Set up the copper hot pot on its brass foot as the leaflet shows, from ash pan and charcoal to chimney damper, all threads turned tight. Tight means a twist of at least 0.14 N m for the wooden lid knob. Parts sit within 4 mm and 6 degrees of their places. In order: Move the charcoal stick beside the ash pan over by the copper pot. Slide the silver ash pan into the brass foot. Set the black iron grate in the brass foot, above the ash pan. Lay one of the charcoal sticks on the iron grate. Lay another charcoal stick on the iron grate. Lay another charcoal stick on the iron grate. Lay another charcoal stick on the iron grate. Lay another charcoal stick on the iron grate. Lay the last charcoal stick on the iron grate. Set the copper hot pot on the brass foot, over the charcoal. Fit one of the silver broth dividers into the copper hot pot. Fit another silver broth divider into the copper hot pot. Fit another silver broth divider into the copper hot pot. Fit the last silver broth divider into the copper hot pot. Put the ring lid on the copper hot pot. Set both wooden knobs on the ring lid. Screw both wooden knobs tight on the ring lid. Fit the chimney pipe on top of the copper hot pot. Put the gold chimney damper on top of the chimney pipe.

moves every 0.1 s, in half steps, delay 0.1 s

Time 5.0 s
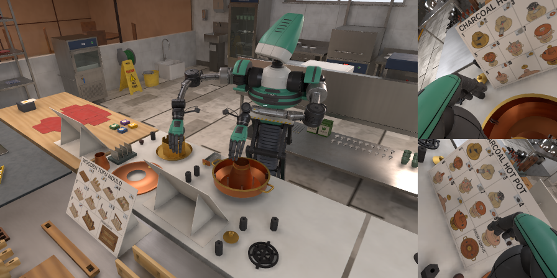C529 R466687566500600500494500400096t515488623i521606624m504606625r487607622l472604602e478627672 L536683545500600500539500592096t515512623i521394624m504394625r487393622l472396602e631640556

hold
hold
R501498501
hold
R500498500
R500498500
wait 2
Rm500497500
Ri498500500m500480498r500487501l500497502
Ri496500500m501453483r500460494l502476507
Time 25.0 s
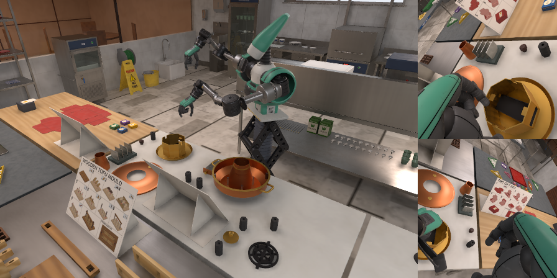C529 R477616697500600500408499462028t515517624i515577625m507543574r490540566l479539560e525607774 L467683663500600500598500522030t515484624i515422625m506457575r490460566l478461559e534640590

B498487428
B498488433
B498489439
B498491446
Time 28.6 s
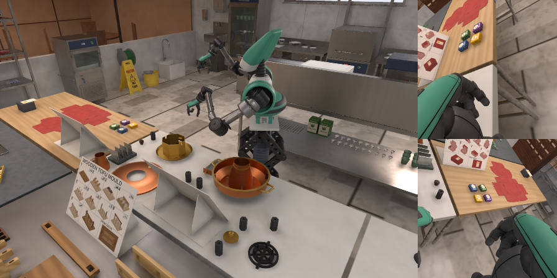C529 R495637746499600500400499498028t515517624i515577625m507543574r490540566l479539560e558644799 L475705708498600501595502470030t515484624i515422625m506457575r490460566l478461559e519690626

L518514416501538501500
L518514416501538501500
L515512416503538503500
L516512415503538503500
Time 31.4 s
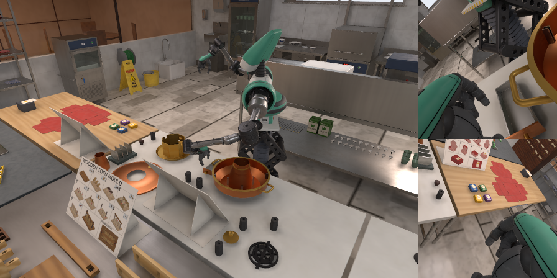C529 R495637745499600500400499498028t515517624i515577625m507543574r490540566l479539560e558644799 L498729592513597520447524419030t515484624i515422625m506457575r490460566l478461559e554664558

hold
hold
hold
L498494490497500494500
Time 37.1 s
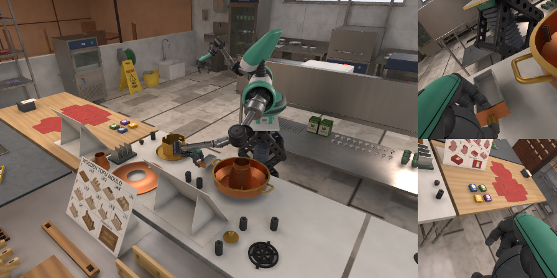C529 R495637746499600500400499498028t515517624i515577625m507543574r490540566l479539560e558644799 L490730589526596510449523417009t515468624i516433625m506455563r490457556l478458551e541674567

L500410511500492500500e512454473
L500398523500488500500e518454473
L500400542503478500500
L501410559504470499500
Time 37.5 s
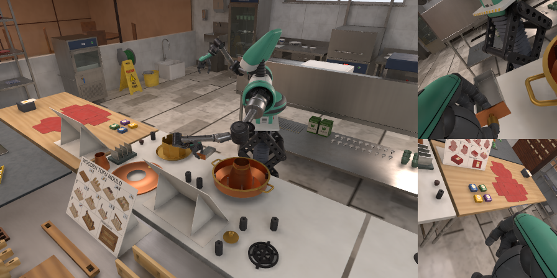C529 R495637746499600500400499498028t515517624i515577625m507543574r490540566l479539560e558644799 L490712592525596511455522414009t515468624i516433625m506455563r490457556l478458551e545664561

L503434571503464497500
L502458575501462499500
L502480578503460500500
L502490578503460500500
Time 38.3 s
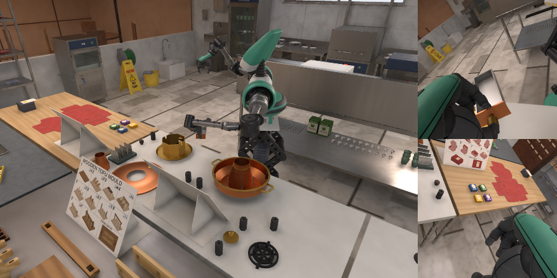C529 R495637746499600500400499498028t515517624i515577625m507543574r490540566l479539560e558644799 L491699622518596523501523403009t515468624i516433625m506455563r490457556l478458551e555652555

L502500578501460501500
L502500581501458501500
L502498581501458501500
L502498581503460503500
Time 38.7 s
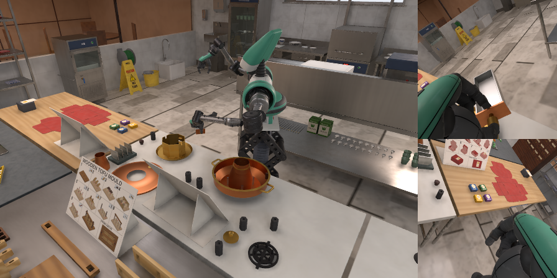C529 R495637746499600500400499498028t515517624i515577625m507543574r490540566l479539560e558644799 L491699638511596527529523407009t515468624i516433625m506455563r490457556l478458551e557647554

L504498582503460503500
L502496583503462503500
L504496585503462503500
L504496585503460503500
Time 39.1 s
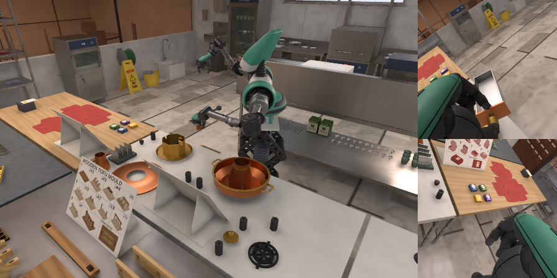C529 R495637746499600500400499498028t515517624i515577625m507543574r490540566l479539560e558644799 L492699654503596529553523418009t515468624i516433625m506455563r490457556l478458551e555653555

L504496585503460503500t502483494
L502496583503460503500
L502496583501458504500
L501496585500458503500
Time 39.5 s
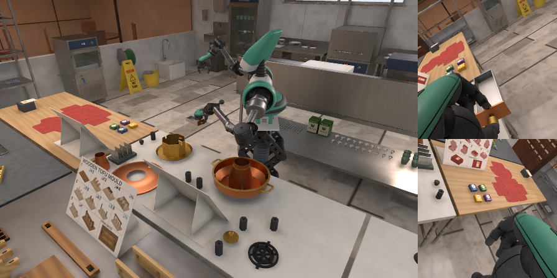C529 R495637746499600500400499498028t515517624i515577625m507543574r490540566l479539560e558644799 L492699671495595530573524436009t515468624i516433625m506455563r490457556l478458551e547671563

L501496585500458503500
L502498583500460503500
L504496585500460503500
L504496585500460503500
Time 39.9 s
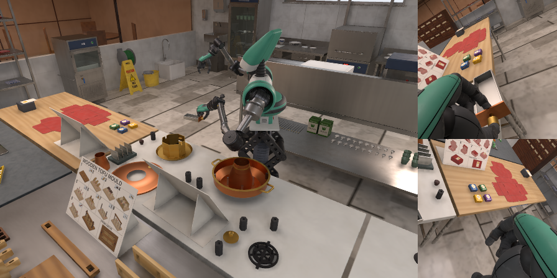C529 R495637746499600500400499498028t515517624i515577625m507543574r490540566l479539560e558644799 L492699687486595527588524460009t516468624i516433625m506455563r490457556l478458551e536692586

L506496585500460503500
L505498583500460503500e472518637
L505496583499460504500e472498632
L505496583499460504500e477486629
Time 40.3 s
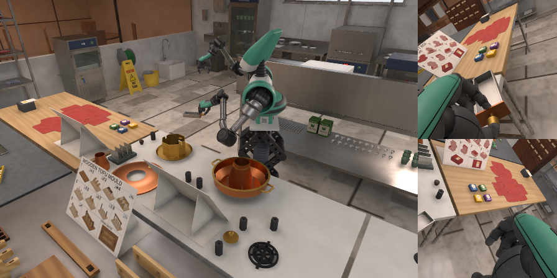C529 R495637746499600500400499498028t515517624i515577625m507543574r490540566l479539560e558644799 L493699704479595523596525486009t516468624i516433625m506455563r490457556l478458551e529700614

L505496583500460503500e491482626
L506498579500462500500e494474617
L505496566499470501500e492466593
L503496548500478503500e502476569
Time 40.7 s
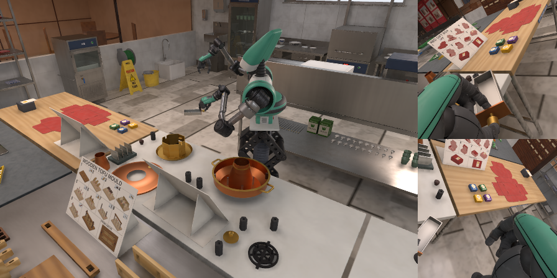C529 R495637746499600500400499498028t515517624i515577625m507543574r490540566l479539560e558644799 L493699721473595515596525513009t516468624i516433625m506455563r490457556l478458551e526696639

L500498525501488501500e509492540
hold
hold
hold
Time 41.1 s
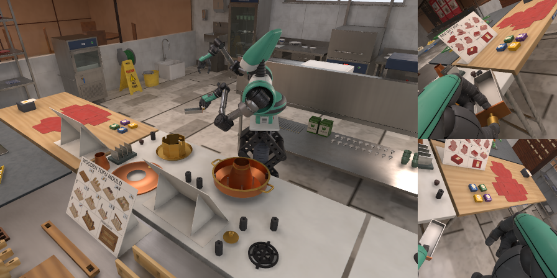C529 R495637746499600500400499498028t515517624i515577625m507543574r490540566l479539560e558644799 L493699727471595512594525524009t516468624i516433625m506455563r490457556l478458551e527693649

L501498499499500501500
B500497506
B499492517
B498486530
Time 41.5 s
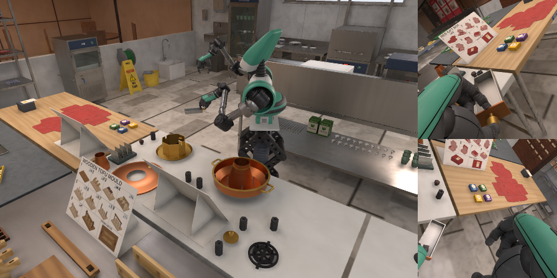C529 R494637745499600500400499497028t515517624i515577625m507543574r490540566l479539560e556644799 L493699726471595512593526525009t516468624i516433625m506455563r490457556l478458551e528693649

B498481542
L501498504 B498476553
B498472562
B498468570
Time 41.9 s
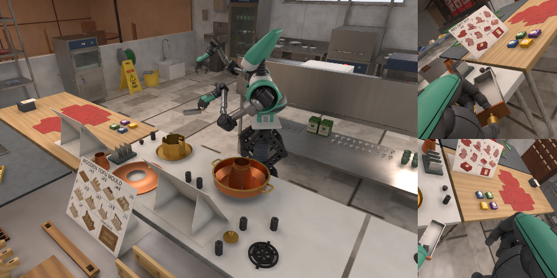C529 R489637740499600500401499484028t515517624i515577625m507543574r490540566l479539560e541644802 L490699722469595508590526536009t516468624i516433625m506455563r490457556l478458551e535693649

B498466576
B497464580
B497463582
B497463582
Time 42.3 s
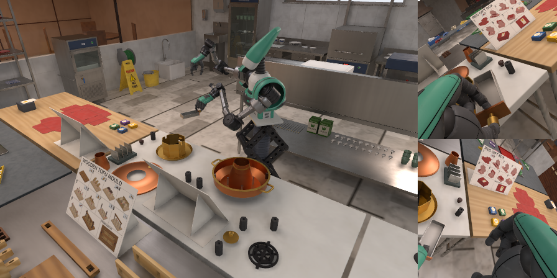C529 R481637732499600500406499466028t515517624i515577625m507543574r490540566l479539560e524644803 L486699714469595502581526552009t516468624i516433625m506455563r490457556l478458551e543693651

B498465578
B498467573
B498470566
B498474557
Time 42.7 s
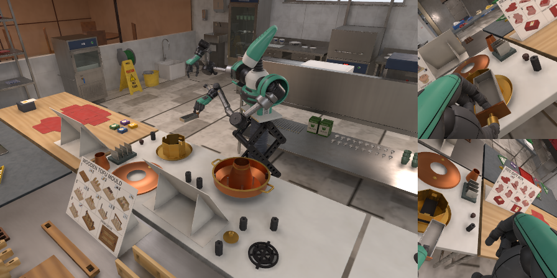C529 R475637721499600500416499446028t515517624i515577625m507543574r490540566l479539560e500644799 L483699704469595495567526569009t516468624i516433625m506455563r490457556l478458551e553693655

B498479547
L501498499499500501500 B498484535
B499490523
hold
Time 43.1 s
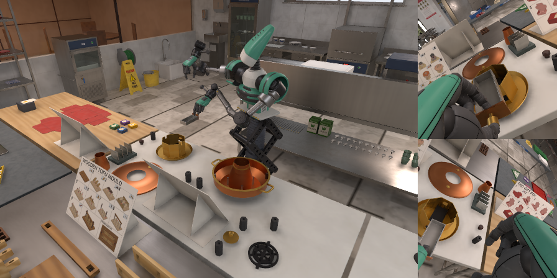C529 R472637713500600500425499434028t515517624i515577625m507543574r490540566l479539560e486644794 L482699698470595490557526578009t516468624i516433625m506455563r490457556l478458551e558693659

L503498497
hold
hold
hold
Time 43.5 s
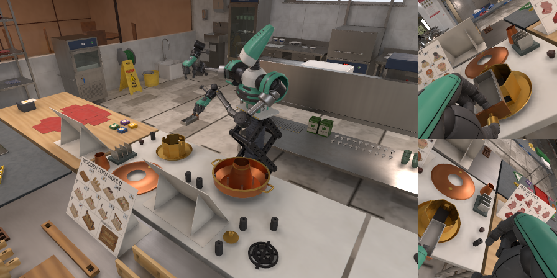C529 R472637711499600500426499433028t515517624i515577625m507543574r490540566l479539560e485644793 L482699696470595489556526579009t516468624i516433625m506455563r490457556l478458551e559693659

hold
hold
hold
hold
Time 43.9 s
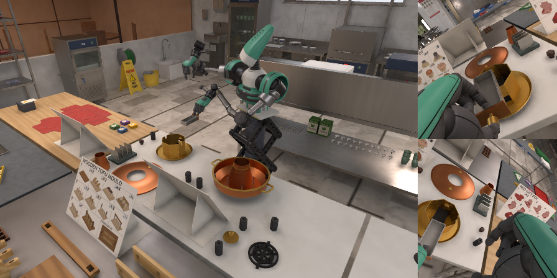C529 R471637712499600500426499433028t515517624i515577625m507543574r490540566l479539560e485644793 L482699697470595489556526579009t516468624i516433625m506455563r490457556l478458551e559693659

L501524501e500496486
L501552501e500492472
L501578499e500488463
L501590499500502500500e501486465
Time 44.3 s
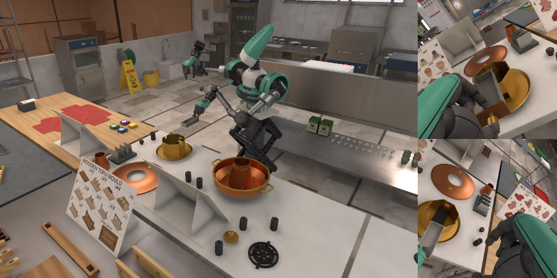C529 R472637712499600500426499433028t515517624i515577625m507543574r490540566l479539560e485644793 L482704697470595489556527579009t516468624i516433625m506455563r490457556l478458551e559692656

L501598499e510500479
L503594500e518516496
L504580501e518522504
L503556503e513516504
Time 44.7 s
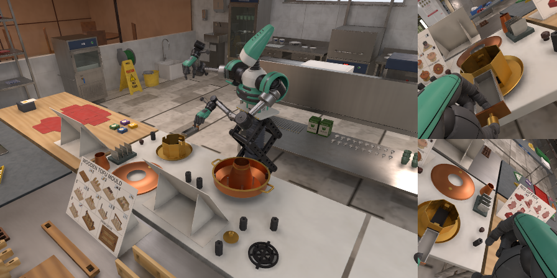C529 R472637712499600500426499433028t515517624i515577625m507543574r490540566l479539560e485644793 L482723696470595489556526578009t516468624i516433625m506455563r490457556l478458551e561692652

L501528501
L500508500
L500498500
hold
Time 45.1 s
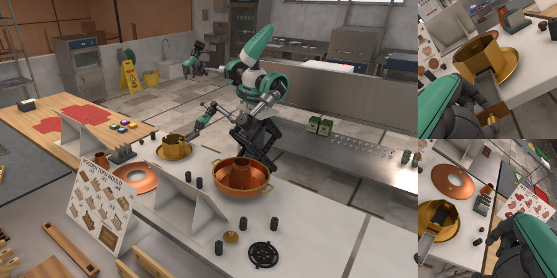C529 R472637712499600500426499433028t515517624i515577625m507543574r490540566l479539560e485644793 L482731697470595490556526578009t516468624i516433625m506455563r490457556l478458551e562695653

hold
hold
hold
Lt501484495i502519493
hold
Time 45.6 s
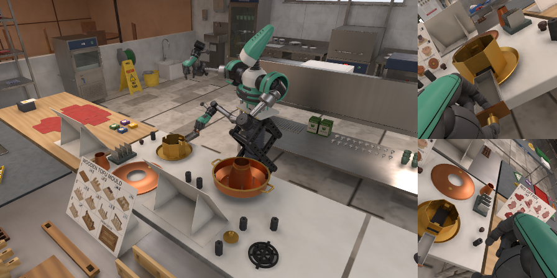C529 R472637712499600500426499433028t515517624i515577625m507543574r490540566l479539560e485644793 L483731697470595490556526578009t516468624i516433625m506455563r490457556l478458551e562695653

L501496501
hold
hold
L493506490499504499500
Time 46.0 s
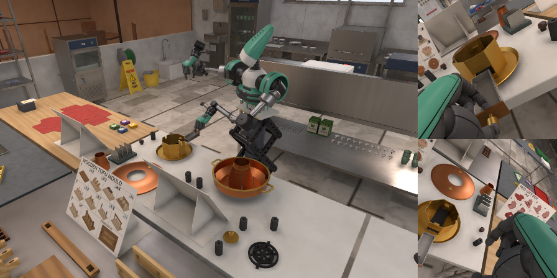C529 R472637712499600500426499433028t515517624i515577625m507543574r490540566l479539560e485644793 L483731697470595490556526578009t516469624i515434625m506455563r490457556l478458551e562695653

L486512480499506499500
L484512476500506497500
L486506480500504497500
hold
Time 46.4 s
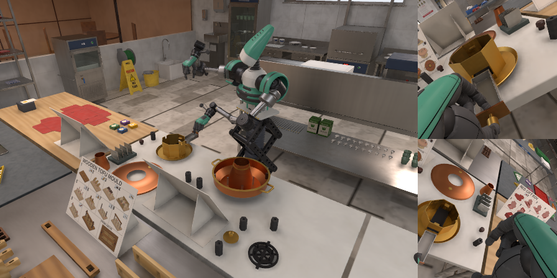C529 R472637712499600500426499433028t515517624i515577625m507543574r490540566l479539560e485644793 L480733694471595490559525577009t516469624i515434625m506455563r490457556l478458551e563694651

L499498496
hold
hold
L497500497
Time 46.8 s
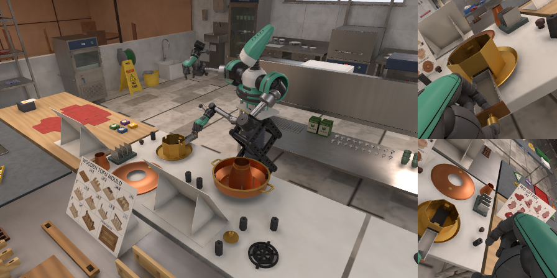C529 R472637712499600500426499433028t515517624i515577625m507543574r490540566l479539560e485644793 L479733693472596491560525576009t516469624i515434625m506455563r490457556l478458551e563694650

L494500494
L491500492
L493498490
L493498487
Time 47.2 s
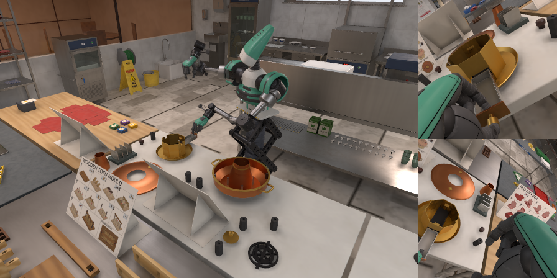C529 R472637712499600500426499433028t515517624i515577625m507543574r490540566l479539560e485644793 L478734692472596491560525576009t516469624i515434625m506455563r490457556l478458551e563694650

L493498487
L494498492
hold
hold
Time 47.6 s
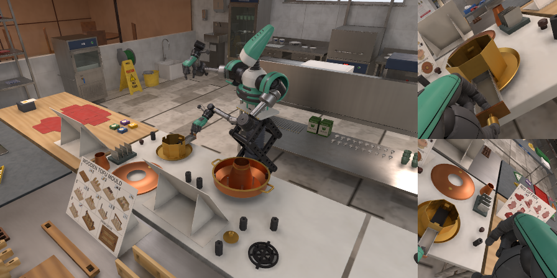C529 R472637712499600500426499433028t515517624i515577625m507543574r490540566l479539560e485644793 L477734689472596491560525576009t516469624i515434625m506455563r490457556l478458551e563693649

hold
L493502490
L483504478503500500500
L474504466e497488486
L471500463t500483495
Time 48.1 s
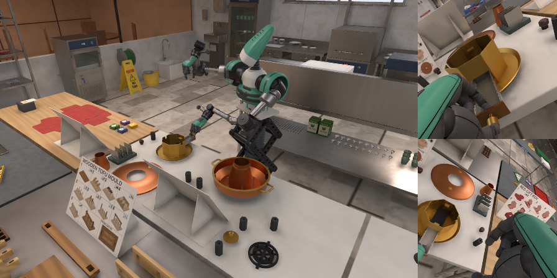C529 R472637712499600500426499433028t515517624i515577625m507543574r490540566l479539560e485644793 L475734687472596491560524576009t516469624i515434625m506455563r490457556l478458551e563693649

L471498461
L471498461
L471498461
L473498465
